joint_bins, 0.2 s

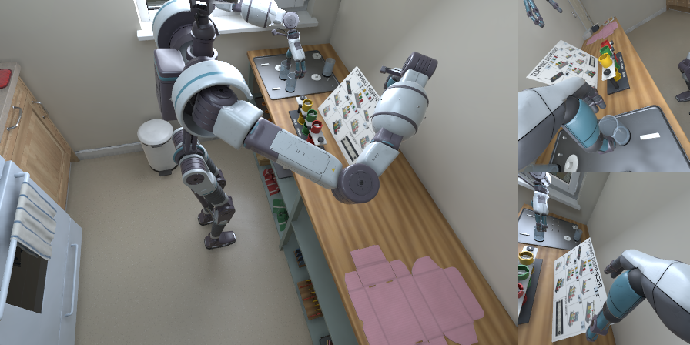R joints 80 48 -53 97 83 -77 -7, 723 -194 1230, 1 -1 -100, 64 77 0, 119, tips 21 -14 152, 30 130 154, 6 130 155. L joints 68 70 -72 100 110 -59 -60, 586 345 986, 0 0 -100, -20 98 0, 70, tips 21 -13 153, 30 -103 155, 6 -104 155. Torso joints 561. Base. Camera -134 -870 2012, 24 51 -83, 94 -34 7

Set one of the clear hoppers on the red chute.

128 128 128 128 128 128 128 255 128 128 128 128 128 128 128 128 128 124 127 128 125 127 131 124 150 128 128 128 128 128 128 128 128 128 128 128 128 128
